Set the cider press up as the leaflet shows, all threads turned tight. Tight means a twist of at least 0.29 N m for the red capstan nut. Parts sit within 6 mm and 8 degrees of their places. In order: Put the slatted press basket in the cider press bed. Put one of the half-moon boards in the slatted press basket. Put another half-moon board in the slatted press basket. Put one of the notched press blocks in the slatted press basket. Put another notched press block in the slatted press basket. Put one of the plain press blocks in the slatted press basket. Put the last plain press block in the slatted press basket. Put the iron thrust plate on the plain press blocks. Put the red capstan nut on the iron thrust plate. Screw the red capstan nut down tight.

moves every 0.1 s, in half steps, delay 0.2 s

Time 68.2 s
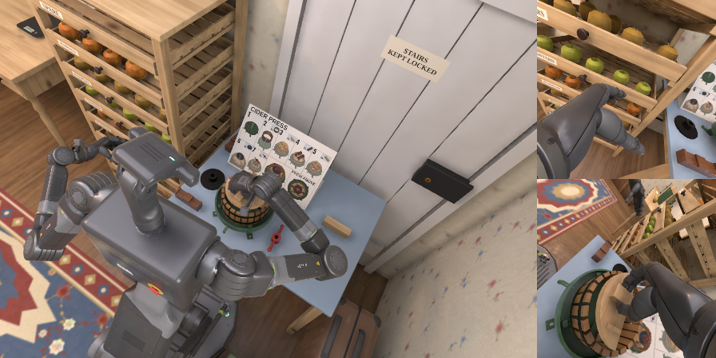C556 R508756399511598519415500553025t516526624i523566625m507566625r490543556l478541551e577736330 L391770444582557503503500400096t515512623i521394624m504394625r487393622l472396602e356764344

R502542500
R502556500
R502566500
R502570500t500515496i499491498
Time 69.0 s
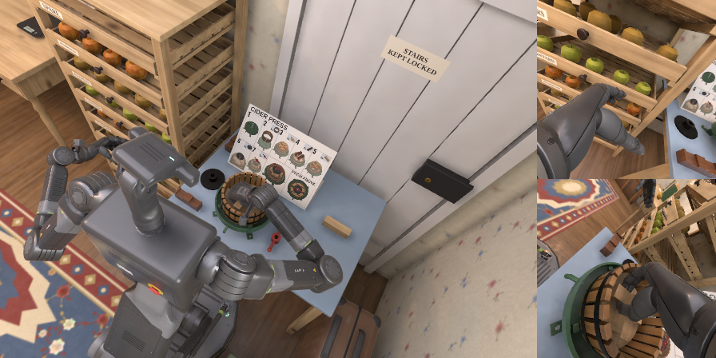C556 R508775399511598518415500553025t515526624i523566625m507566625r490543556l478541551e575743323 L391770444582557503503500400096t515512623i521394624m504394625r487393622l472396602e356764344

R500514498
R500512500
R502512500
R502510502
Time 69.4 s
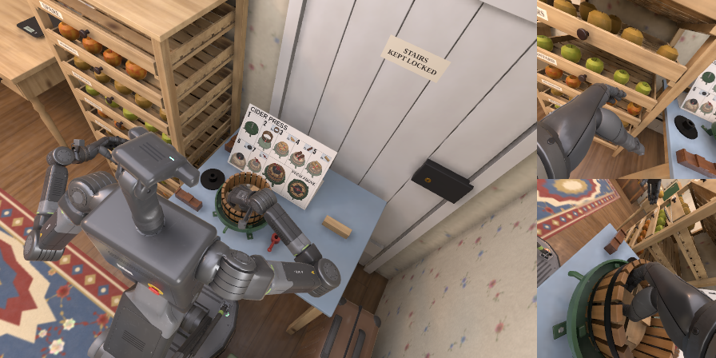C556 R508780398512598519415500553025t515526624i523566625m507566625r490543556l478541551e574745321 L391770444582557503503500400096t515512623i521394624m504394625r487393622l472396602e356764344

R504508502
hold
hold
hold
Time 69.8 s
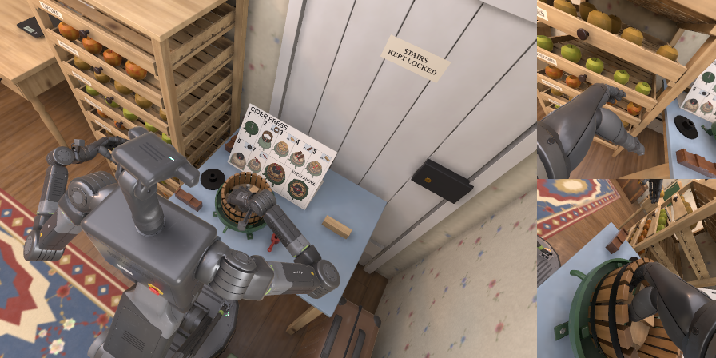C556 R508783398511598519415500553025t515526624i523566625m507566625r490543556l478541551e574746320 L391770444582557503503500400096t515512623i521394624m504394625r487393622l472396602e356764344

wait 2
R502502502t500508499i500496499m500497499
R502504502t499500500i500499500m500499500
Rt500499500i500501500m500501500
Rt500499500i500502500m500502500
Rt500499500i500503500m500503500
Rt500498500i500504500m500503500
Rt500497499i500505500m500503500
Rt500498500i500506501
R502494500
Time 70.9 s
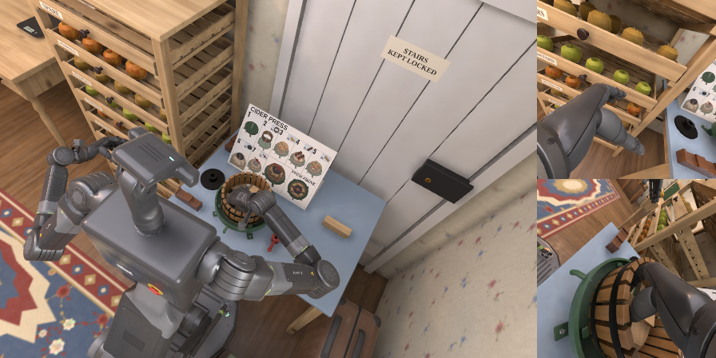C556 R508783398511598519415500553030t515523624i523567625m507569625r490543556l478541551e574746320 L391770444582557503503500400096t515512623i521394624m504394625r487393622l472396602e356764344

R502476500i500505501
R502456502i500504500m500501500
R502442502i500501500r500499502l501498503
R500440502i500499500m500501500r500498506l500498505
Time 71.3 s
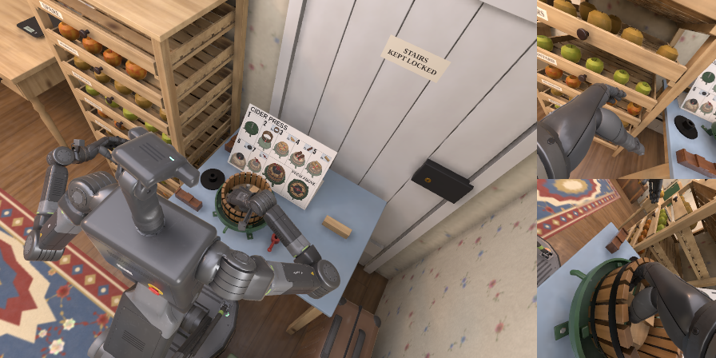C556 R508782398511598519415500553036t514521624i523573626m507571625r490543556l478541551e574746321 L391770444582557503503500400096t515512623i521394624m504394625r487393622l472396602e356764344

R500438502r500498504l500499504
R500438502i501499500r500498507l500499506
R498438502
R488438504r500499505
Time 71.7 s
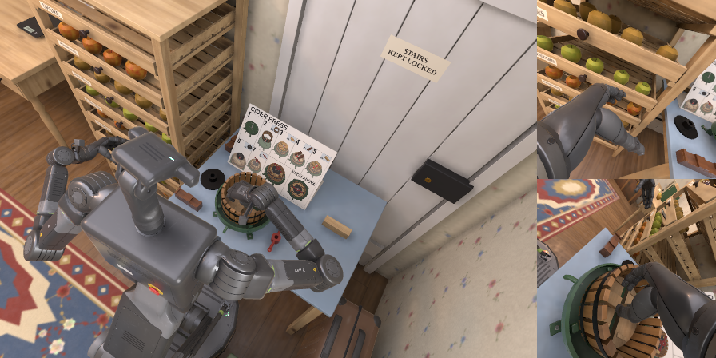C556 R508770399511598519415500553037t514521624i523573626m507572625r490541560l478539555e576742324 L391770444582557503503500400096t515512623i521394624m504394625r487393622l472396602e356764344

R470436509r500500502
R458436513l501500501
R458448513
R468468509
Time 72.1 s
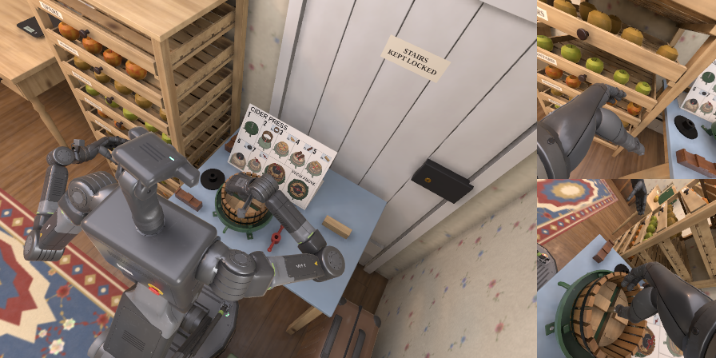C556 R505758399511598519415500553037t514521624i524573626m507572625r490540565l478539559e576738332 L391770444582557503503500400096t515512623i521394624m504394625r487393622l472396602e356764344

R482486504
R496494502
hold
hold
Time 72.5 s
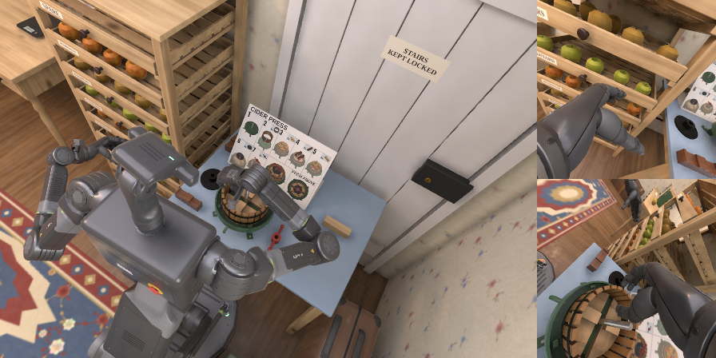C556 R498751401512598518415500553037t514521624i524573626m507572625r490540566l479539560e573736342 L391771444582557503503500400096t515512623i521394624m504394625r487393622l472396602e356764344

hold
Rt500498501i499503501m499498499
Rt500489502i497513502m499485490
Rt501477501i496524501m499473471
Rt501472498i495527497m500476459
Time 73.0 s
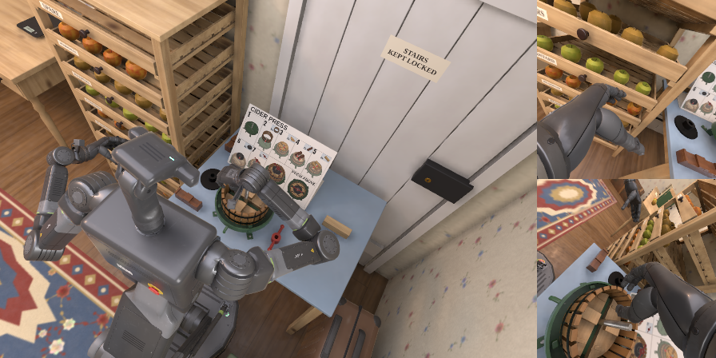C556 R498751401511598519415500553037t514521625i524573626m506572625r490540566l479539560e573735342 L391770444582557503503500400096t515512623i521394624m504394625r487393622l472396602e356764344

Rt501477497i494520496m501486464
hold
Rm500498492
Rm500500495
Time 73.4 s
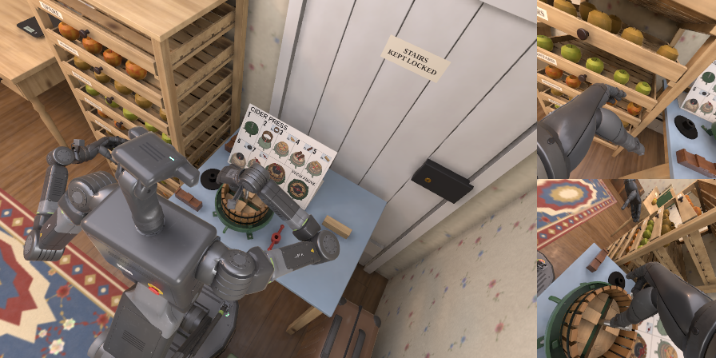C556 R498751401511598519415500553064t515493625i518600626m506544585r490540566l479539560e573735342 L391770444582557503503500400096t515512623i521394624m504394625r487393622l472396602e356764344

Rt499505501i499498500
R484494506498514502500t499511501i499493501m500501497
R458486513494530504500t500515501i500489501
R428474521490552508500t500513500i500486501
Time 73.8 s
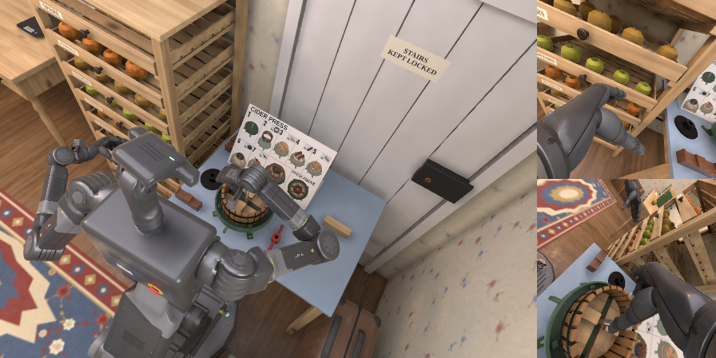C556 R498751401511598519415500553070t515489623i516605624m506543575r490540566l479539560e573735342 L391770444582557503503500400096t515512623i521394624m504394625r487393622l472396602e356764344

R407466528486568510500t500511500i500486500
R399482530488576514500t500506500i500487500
R397510528488580516500t500508500i500495500e396484602
R412550522492580518500t500502500e419480572
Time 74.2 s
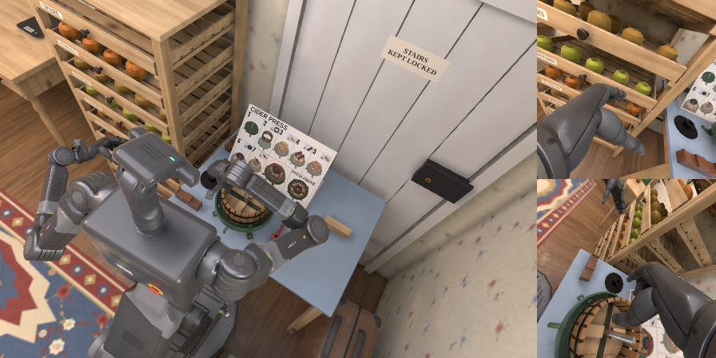C556 R487747404511599509435501576046t515505624i515589625m506544574r490540566l479539560e563735358 L391770444582557503503500400096t515512623i521394624m504394625r487393622l472396602e356764344

R428578519494582518500t500507500i500495500m500500499l500500499e435480553
R450602515496582520500t500502500i500497500m500500501l500501500e439518527
R462610511498582520500t500503500i500495500m501500500e436558505
R474614507502580520500t500499500i500501500m500500501e436584487
